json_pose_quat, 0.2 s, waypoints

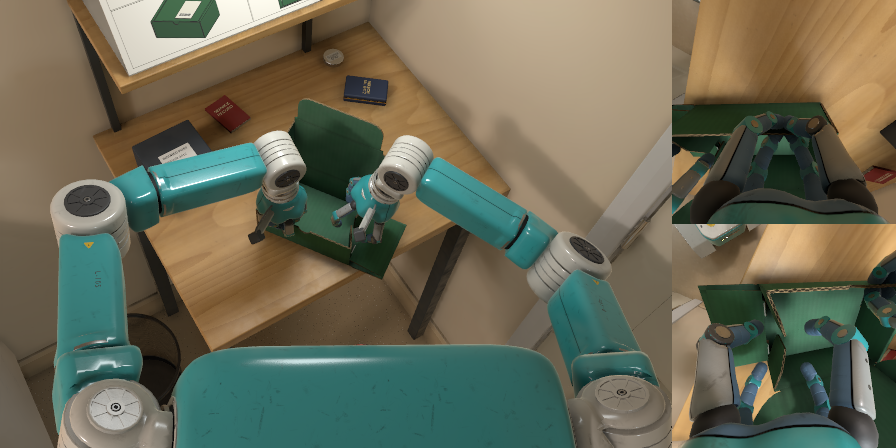R 497 -35 928, 12 25 -96, 93 30 20, 62, tips 0 -38 123, 38 0 123, 0 38 123, -38 0 123. L 492 98 918, 6 -4 -100, -30 95 -5, 0, tips 0 6 122, 7 0 122, 0 -8 122, -7 0 122. Base. Camera -149 93 2031, 50 -7 -87, -3 -100 6
{"right": {"position": [0.497, -0.035, 0.928], "rotation": [0.025, -0.575, -0.806, -0.140], "gripper": 0.062, "thumb": [0.000, -0.038, 0.123], "index": [0.038, 0.000, 0.123], "middle": [0.000, 0.038, 0.123], "ring": [-0.038, 0.000, 0.123]}, "left": {"position": [0.492, 0.098, 0.918], "rotation": [0.027, -0.155, 0.987, -0.023], "gripper": 0.000, "thumb": [0.000, 0.006, 0.122], "index": [0.007, 0.000, 0.122], "middle": [0.000, -0.008, 0.122], "ring": [-0.007, 0.000, 0.122]}, "base": [0.000, 0.000, 0.000]}

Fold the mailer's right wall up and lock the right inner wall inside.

{"right": {"position": [0.504, -0.026, 0.922], "rotation": [0.032, -0.572, -0.802, -0.169], "gripper": 0.063, "middle": [0.000, 0.039, 0.124]}, "left": {"position": [0.491, 0.098, 0.905], "rotation": [0.024, -0.155, 0.987, -0.020], "thumb": [0.000, -0.018, 0.104], "index": [-0.025, 0.000, 0.094], "middle": [0.000, 0.025, 0.093], "ring": [0.026, 0.000, 0.093]}}
